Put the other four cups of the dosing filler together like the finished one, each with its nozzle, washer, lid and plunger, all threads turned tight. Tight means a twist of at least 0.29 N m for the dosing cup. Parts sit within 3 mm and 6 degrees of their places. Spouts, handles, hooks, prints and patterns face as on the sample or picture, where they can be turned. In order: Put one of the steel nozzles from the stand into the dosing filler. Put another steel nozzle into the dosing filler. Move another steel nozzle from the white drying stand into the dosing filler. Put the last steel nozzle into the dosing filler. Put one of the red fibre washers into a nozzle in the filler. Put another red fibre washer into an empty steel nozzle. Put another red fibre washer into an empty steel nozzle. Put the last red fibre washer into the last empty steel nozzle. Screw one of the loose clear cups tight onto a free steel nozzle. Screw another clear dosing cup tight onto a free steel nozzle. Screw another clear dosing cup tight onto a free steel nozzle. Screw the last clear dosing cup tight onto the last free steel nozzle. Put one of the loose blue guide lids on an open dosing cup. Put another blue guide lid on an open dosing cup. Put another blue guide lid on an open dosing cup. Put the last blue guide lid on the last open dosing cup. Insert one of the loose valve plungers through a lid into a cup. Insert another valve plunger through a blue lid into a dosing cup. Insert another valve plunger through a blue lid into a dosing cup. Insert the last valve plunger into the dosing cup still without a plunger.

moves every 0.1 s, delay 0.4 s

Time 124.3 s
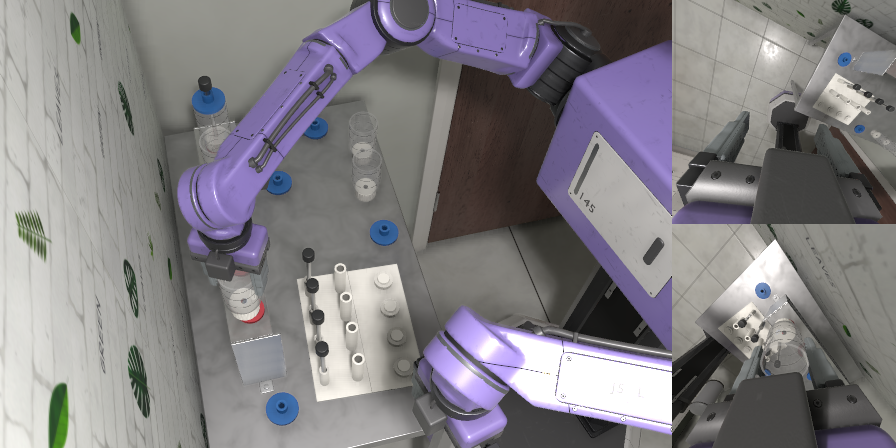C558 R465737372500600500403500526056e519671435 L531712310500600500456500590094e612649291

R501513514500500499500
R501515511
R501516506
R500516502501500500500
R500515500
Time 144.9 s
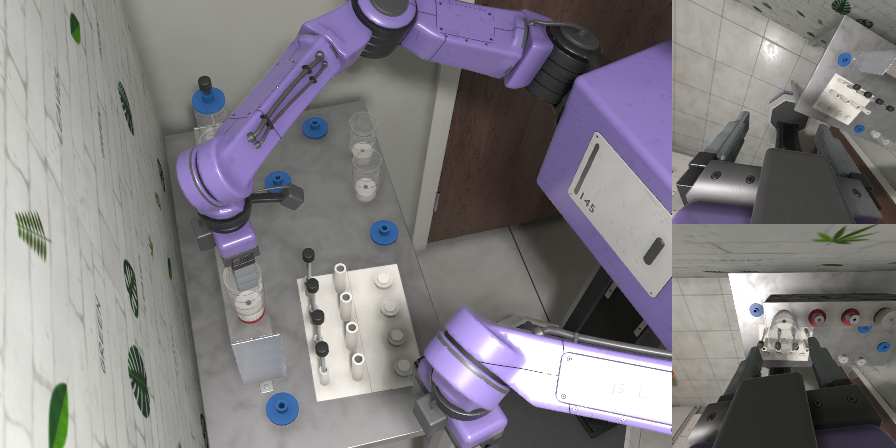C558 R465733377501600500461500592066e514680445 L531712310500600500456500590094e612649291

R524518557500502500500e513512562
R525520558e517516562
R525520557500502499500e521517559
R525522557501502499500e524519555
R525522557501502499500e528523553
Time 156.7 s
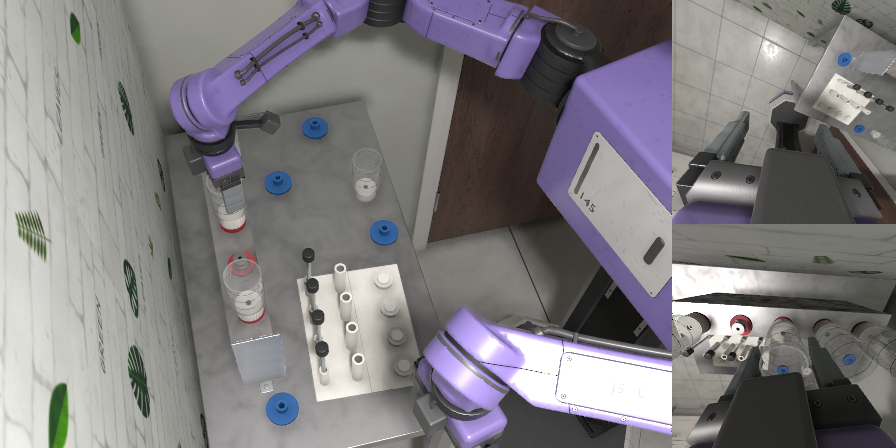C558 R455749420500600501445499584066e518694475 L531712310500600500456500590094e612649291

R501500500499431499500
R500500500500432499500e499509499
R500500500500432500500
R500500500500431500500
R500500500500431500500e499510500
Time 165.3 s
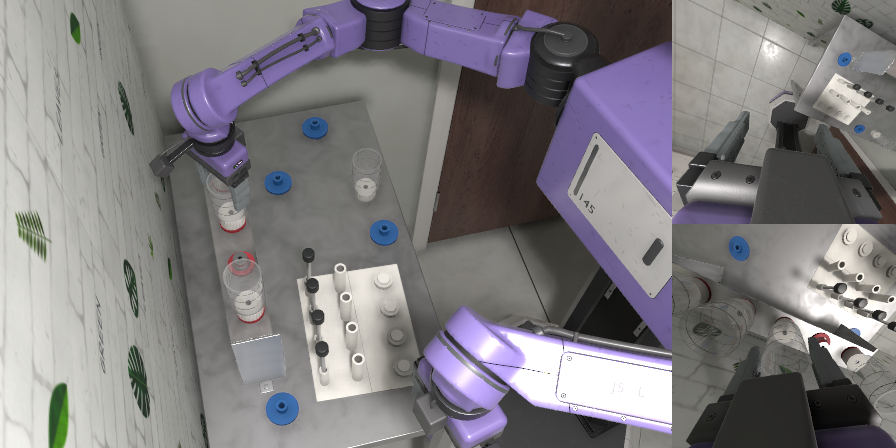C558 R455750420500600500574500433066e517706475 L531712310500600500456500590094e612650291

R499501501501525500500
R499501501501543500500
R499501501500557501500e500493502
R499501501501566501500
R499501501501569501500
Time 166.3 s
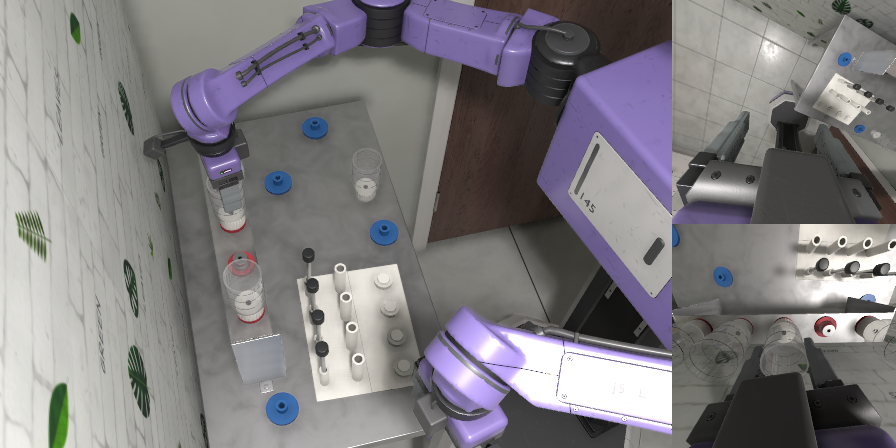C558 R456750419501600500539500408056e517705475 L531712310500600500456500590094e612649291

R499501501502568500500e500493499
R499501501501568500500
R499501500501569500500
R499501500501569500500
R499501500501569500500e500491498
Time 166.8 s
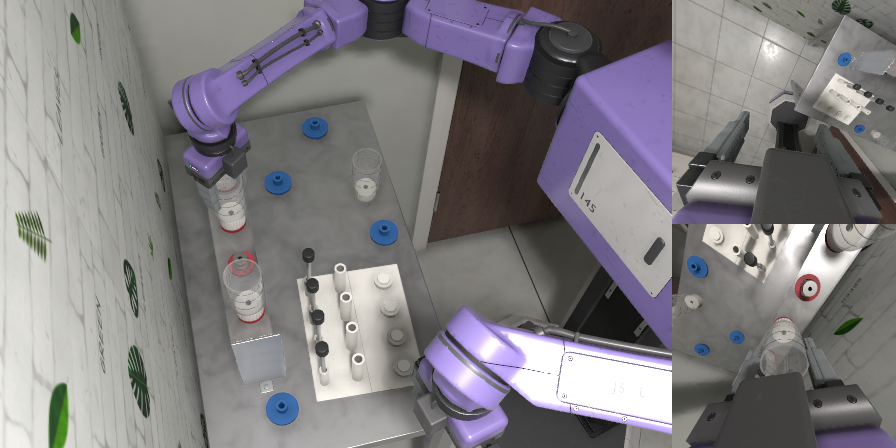C558 R455750420500600500440500420056e518701475 L531712310500600500456500590094e612649291

R499501500501568500500
R499501500501569500500e500493498
R499501500501569500500
R498501500501569501500e500492498
R498501500501568501500
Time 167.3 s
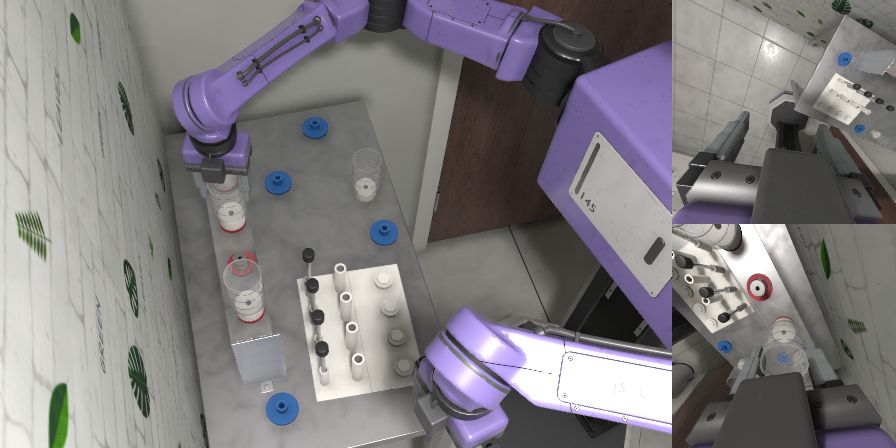C558 R456750420500600500402500520056e518697475 L531712310500600500456500590094e612649291

R498501500501568501500e500492498
R498501500501569501500
R498501501501569501500e500492498
R498501501501569501500
R498501501501569500500e500492497
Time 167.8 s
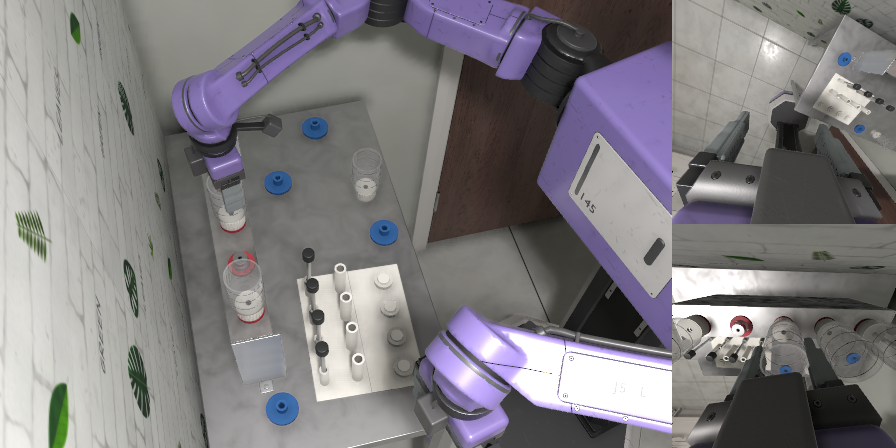C558 R456750420500600500457500591056e518694475 L531712310500600500456500590094e612650291

R498501501501569500500
R498501501501567500500e500491496
R499501501501557500500
R499501501501546500500
R499501501501530500500
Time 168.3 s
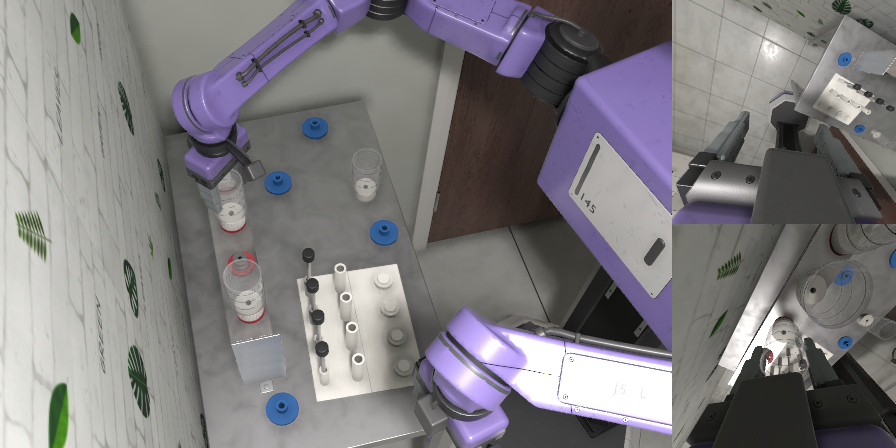C558 R456750419500600500564500577056e519690475 L531712310500600500456500590094e612649291

R499501500501515500500
hold
hold
hold
R499500500500503499510
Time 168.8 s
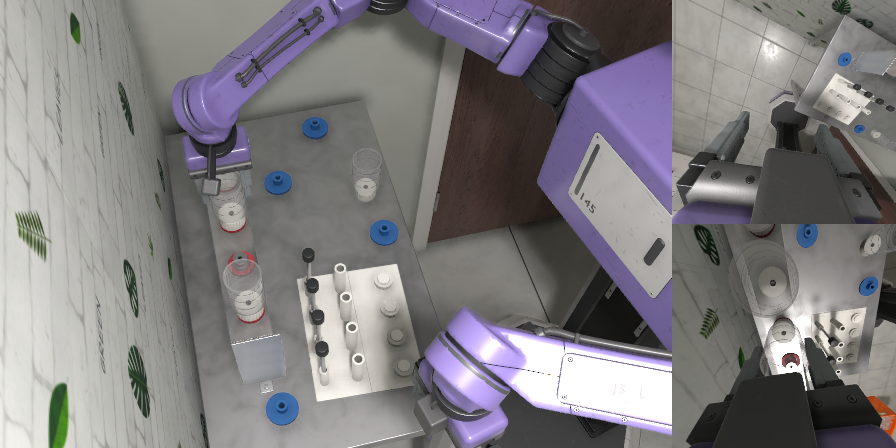C558 R456750420500600500598500520056e519686474 L531712310500600500456500590094e612649291

hold
hold
R500501500
R501496500
R501490500
R500480500e502496501
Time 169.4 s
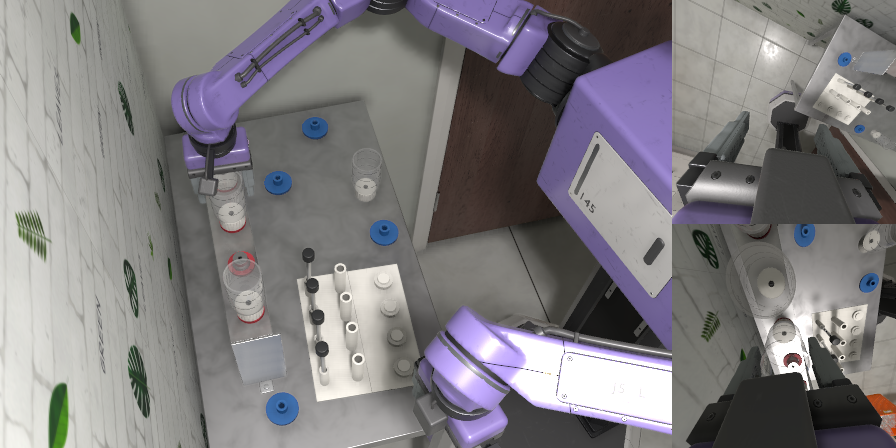C558 R455750420500600500599500517066e519686473 L531712310500600500457500590094e612649291

R500472501e503492501
R506469505500497500500e506493508
R516473513500492500500
R530484523500486500503
R541494532500481500500
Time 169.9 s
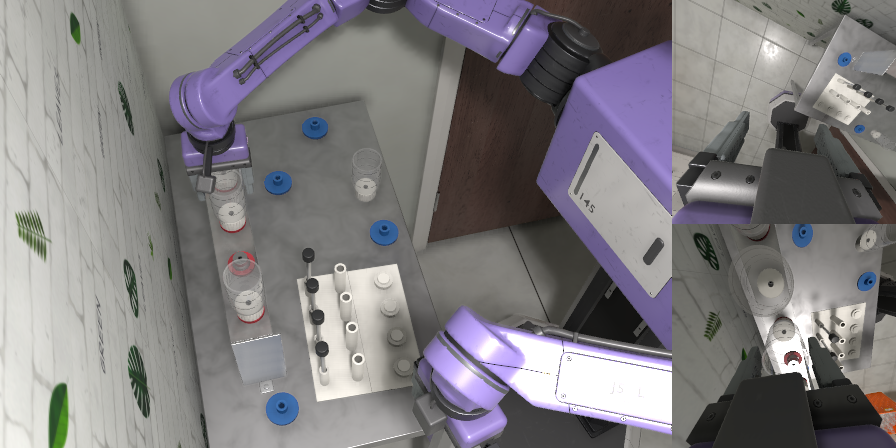C558 R455748420501600501599499516066e519685473 L531712310500600500456500590094e612649291

R549504538500477500500
R551512540500476499500
R551520539500476499500
R549526538500476499500
R547532536500476499500
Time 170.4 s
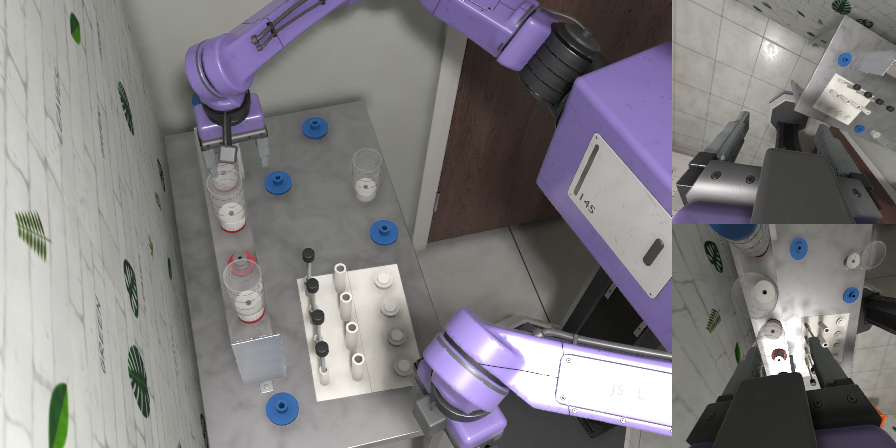C558 R463738426500600501596500529069e525684483 L531712310500600500456500590094e612649291

R546536535501476499500
R544540534501475499500e548544527
R543542533500475499500e552541522
R541545531500476499500e554538517
R539547530500476499500e556537512
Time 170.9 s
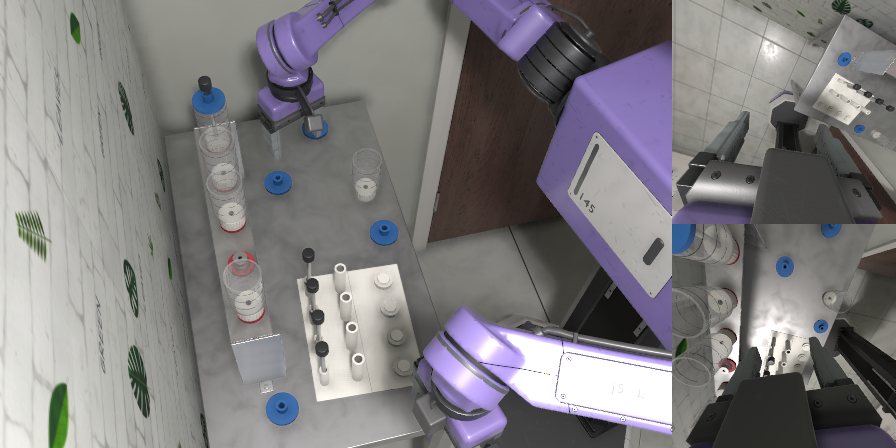C558 R485746443499600500579501561069e542699504 L531712310500600500456500590094e612649291

R536548528501477500500e556537506
R534548526501477500500e556536500
R529543522500480500500
R522534516500484499500
R513522510500490499500
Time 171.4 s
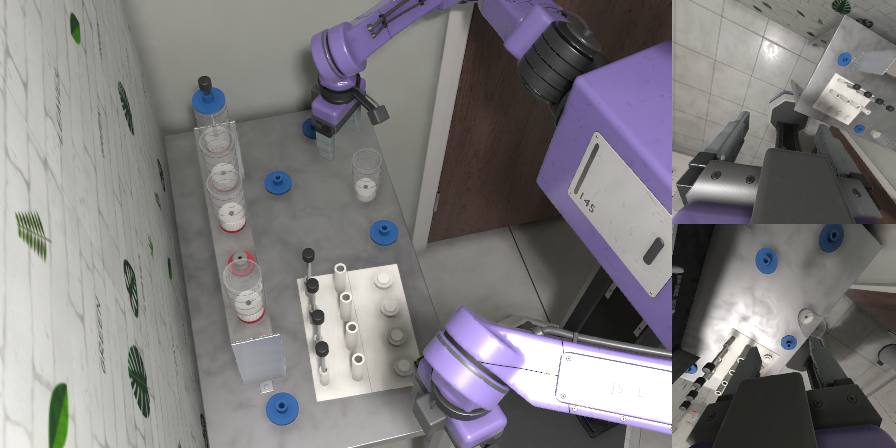C558 R501762455500600500555500583069e565717513 L531712310500600500456500590094e612649291

R506511504
hold
hold
hold
R501507500
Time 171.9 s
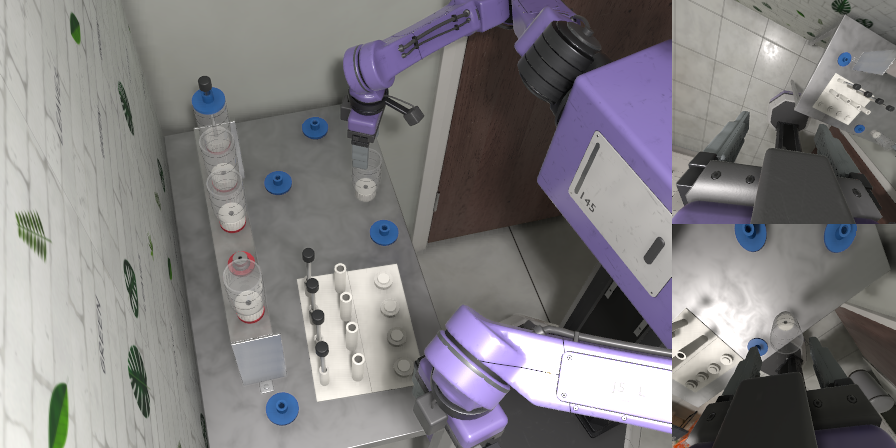C558 R515782465500600500527500596069e584729512 L531712310500600500456500590094e612649291

R501515500
R501523500e504510496
R500526500500500501500
R500527500
R500525500
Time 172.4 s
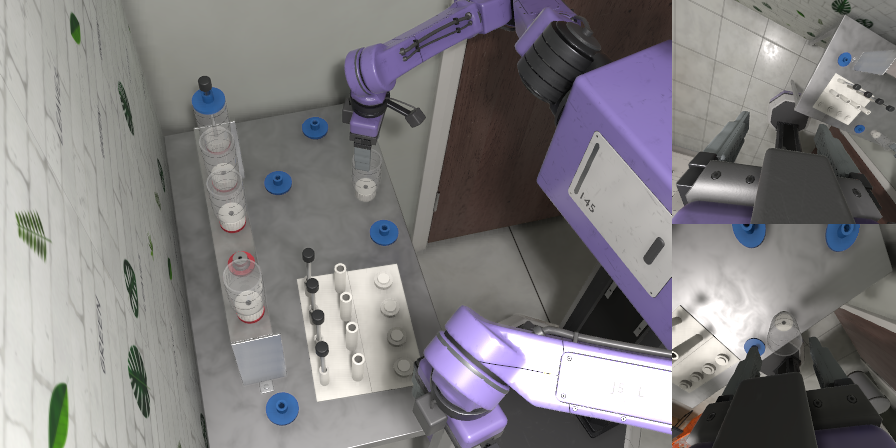C558 R515784465500600500526500597069e585730512 L531712310500600500456500590094e612649291

R500518500
R500510500500500500500
R500504500
hold
hold
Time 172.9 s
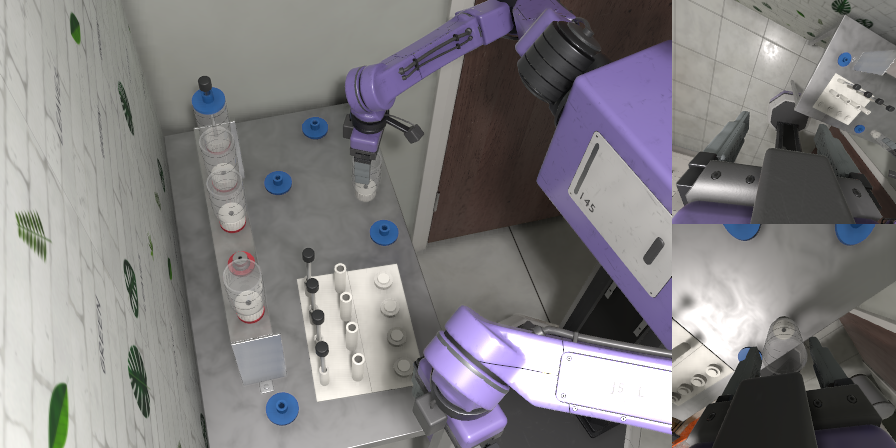C558 R515794466500600500526500597069e586733510 L531712310500600500456500590094e612649291

R500500500500500500485
hold
hold
hold
hold
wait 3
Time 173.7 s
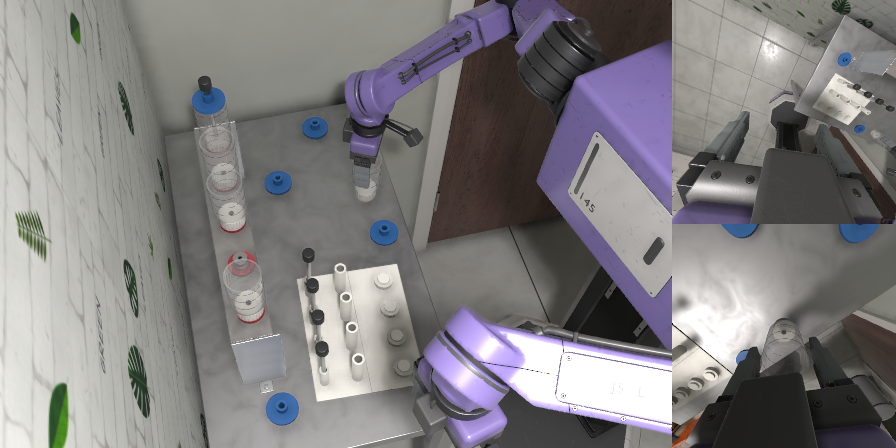C558 R515797466500600500526500597069e586734510 L531712310500600500456500590094e612649291

R500493499500499500500e500501500
R498484497500498500500e497498501
R492470490500494500500e484492504
R485460482500489500500e469484506
R478453473500485500500e453476506
R474450467500483500500e444469503
R471449463500482500500e438463498
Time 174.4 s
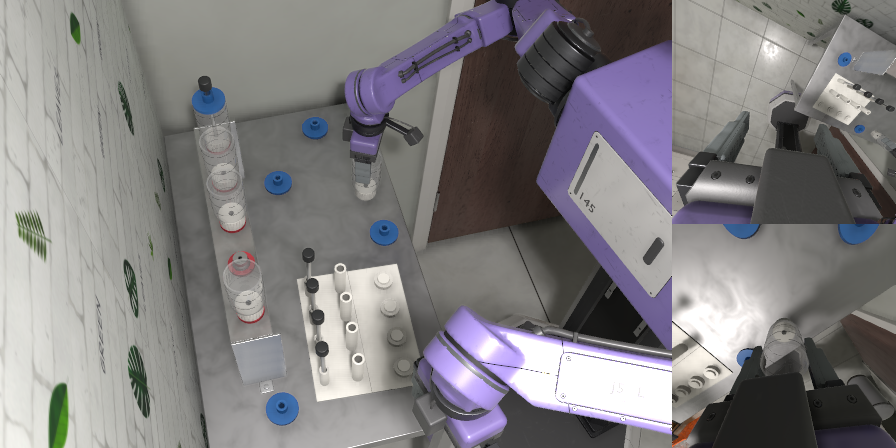C558 R515795465500600500525500597057e586734510 L531712310500600500456500590094e612649291

R470450461500481500500
R469452459500481500500
R468454458500481500500
R466457457500481500500
R465459456499481500500
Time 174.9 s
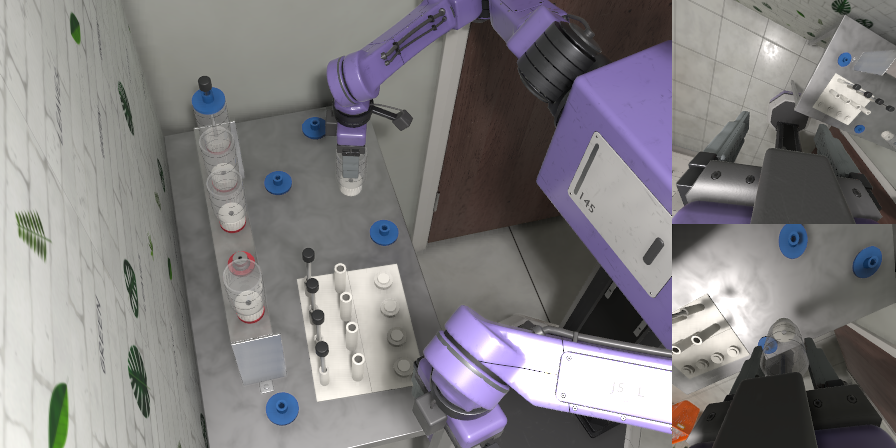C558 R507777456500600500507500600057e567723512 L531712310500600500456500590094e612649291

R464462454499482500500
R463464453499482500500
R462467451499481500500
R461471449499481501500e468467446
R459475448499481501500e470476443
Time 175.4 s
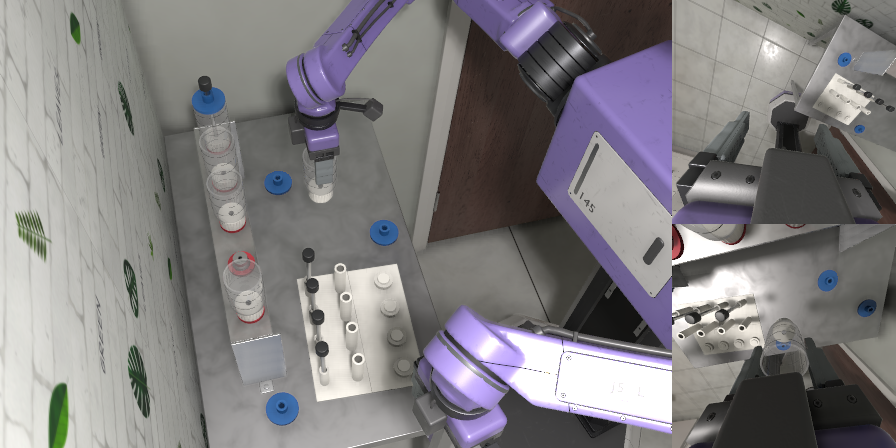C558 R493757438500600501478499598057e541698503 L531712310500600500456500590094e612649291

R458480447499481501500e472485440
R458486448499481500500e474492437
R460491449499482500500e478500437
R468497459499486501500e483505448
R476501471499490501500e489507462
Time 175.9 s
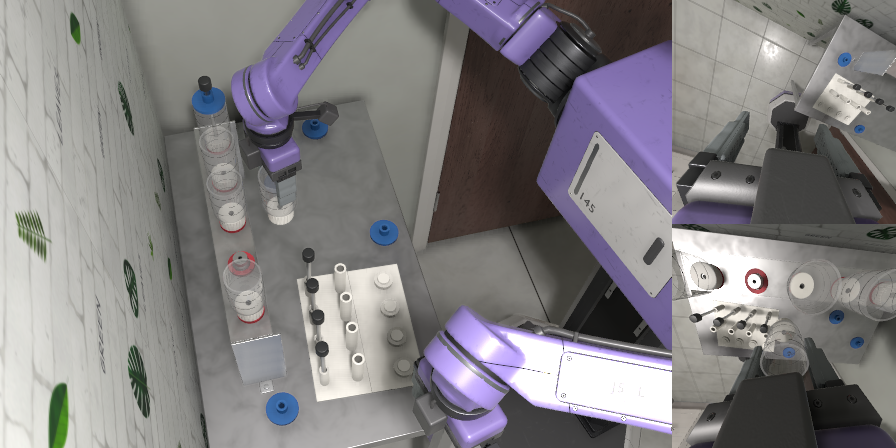C558 R475741415500600501450499586057e526678481 L531712310500600500456500590094e612649291

R487502485e494505480
R493501495500498501500
hold
hold
hold
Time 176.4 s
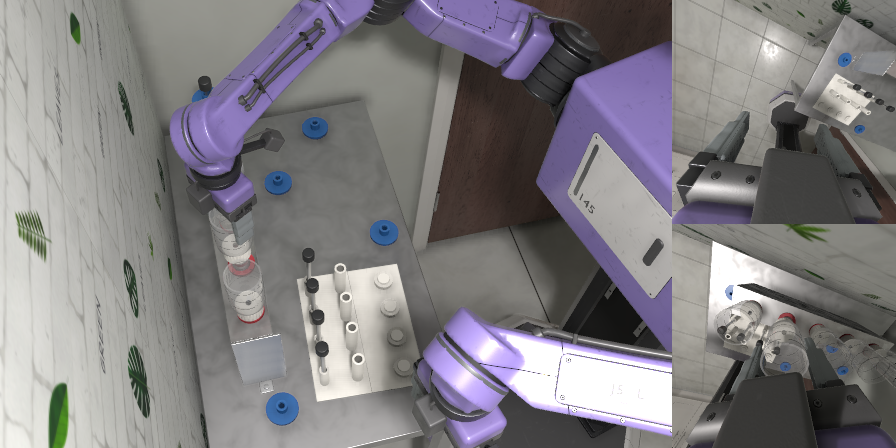C558 R460737395501600500430500572057e517677456 L531712310500600500456500590094e612649291

R502504504
R504507508
R506511513
R507513514500500499500
R505515511
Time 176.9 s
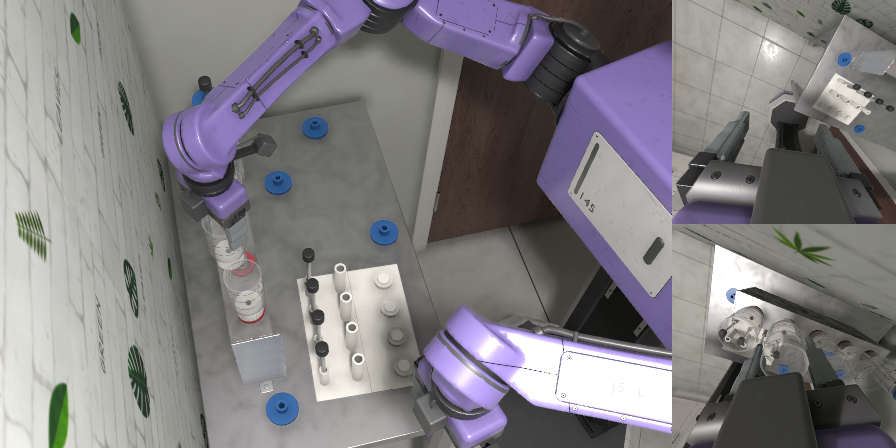C558 R458737394500600500429500570057e516678454 L531712310500600500456500590094e612649291

R503516505
R501516501
R500515500
R500512500
R500510500500502500497
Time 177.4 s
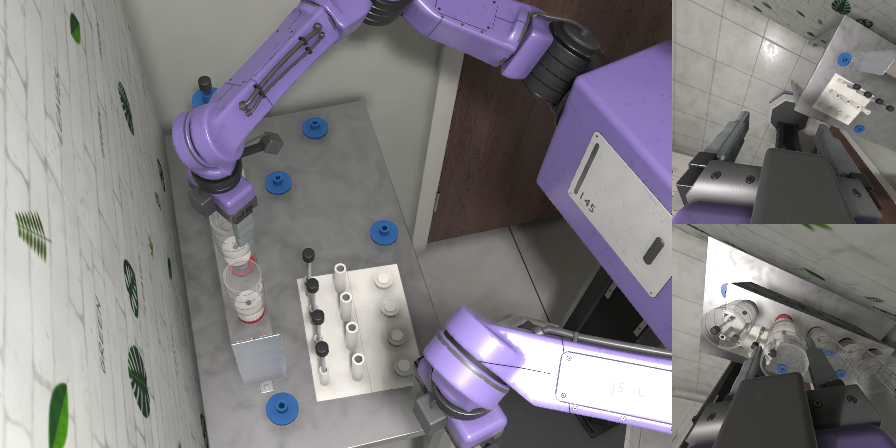C558 R460742398501600500429500571057e517679459 L531712311500600500456500590094e612649291

R500505500500511500500e499503500
R500502500501524501500
R499502500501541501500
R499502500501554501500e503489495
R499502500501563501500
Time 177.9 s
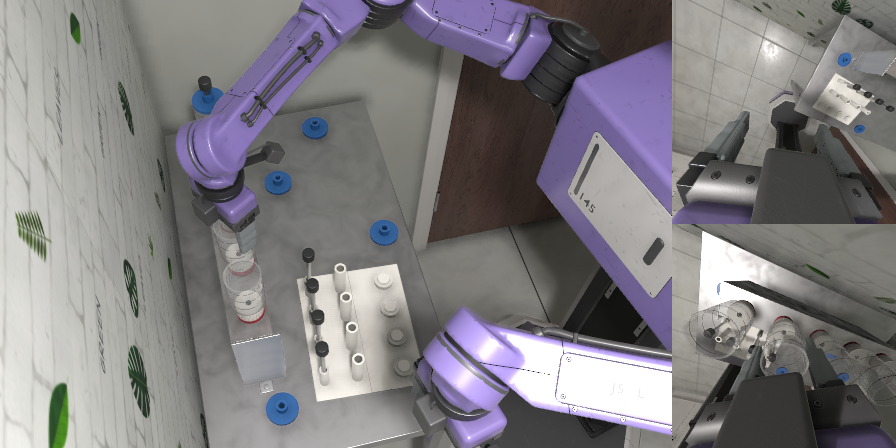C558 R460748398501600500429501571057e516681460 L531712310500600500456500590094e612649291

R499502500501566500500
R500502501502567500500e504486491
R500502501502567500500
R500502500502567500500
R500502500502567500500e505484486
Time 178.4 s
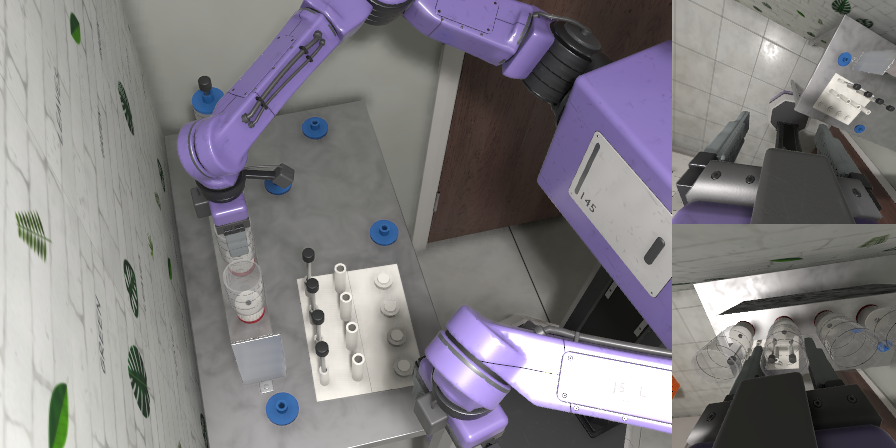C558 R460748398501600500481501598057e517678458 L531712310500600500456500590094e612649291

R500502500502567500500
R500502500502565499500
R500502500502555499500e506488485
R500502500502543499500
R500502500502526499500
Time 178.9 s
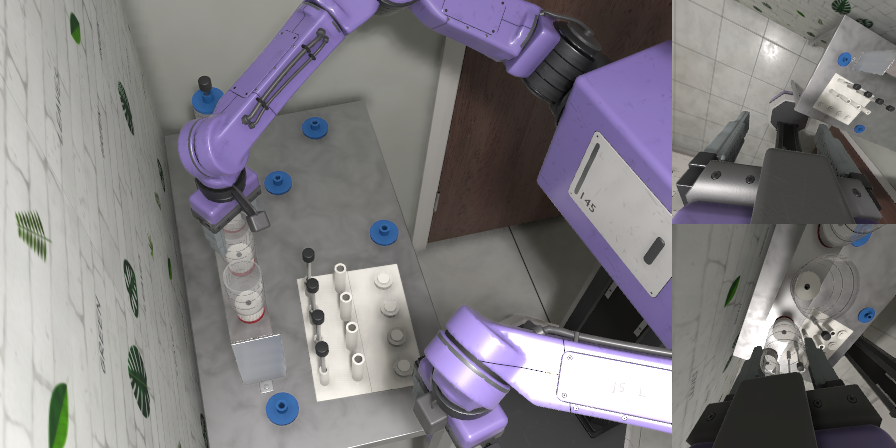C558 R460748398500600499573501568057e519671454 L531712310500600500456500590094e612649291

hold
hold
hold
hold
R500502500501498499510
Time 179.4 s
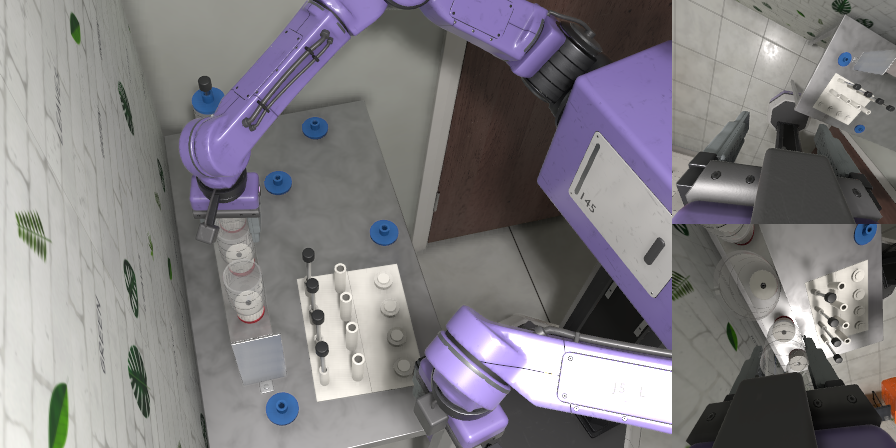C558 R460749399500600499600500502057e521666449 L531712310500600500456500590094e612649291

R500502500501495499500
R499501500501486499500
R500500500500475499500
R500500500500459499500e495511510
R501500500499446500500
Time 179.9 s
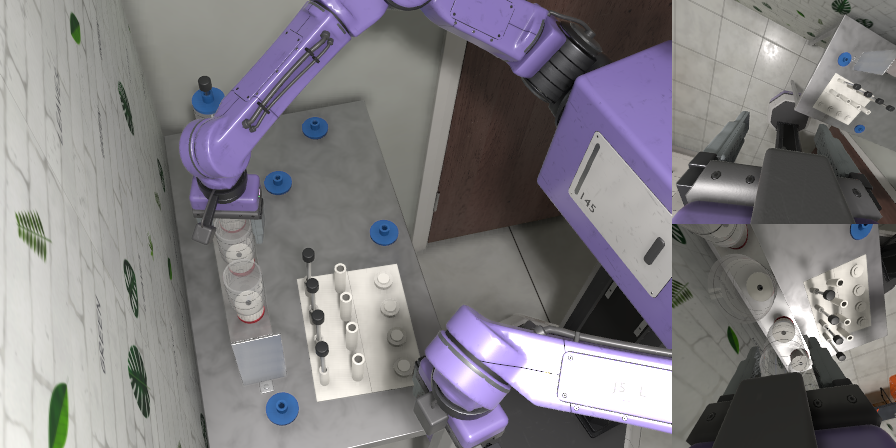C558 R460749399500600500600500496066e521666449 L531712310500600500456500590094e612649291

R500500501499437500500e493516515
R500500500499435500500
R500500500500434500500e494517512
R500500500500434500500
R500500500500434500500
